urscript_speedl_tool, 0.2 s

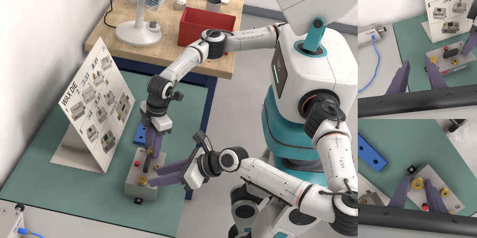R 45 1075 1140, 0 100 -1, 50 -1 -87, 39. L 59 976 925, -71 64 28, 38 1 93, 40. Base. Camera 1150, 8 63 77, 99 -13 0

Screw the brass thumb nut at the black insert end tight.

speedl(in_tool([0.000, 0.000, 0.000, 0.04, -0.01, -0.03]), a=5) # right
rq_move(255) # right
speedl(in_tool([0.000, 0.000, 0.000, 0.00, 0.00, 0.00]), a=5) # left
rq_move(175) # left
set_base([0.000, 0.000, 0.00])
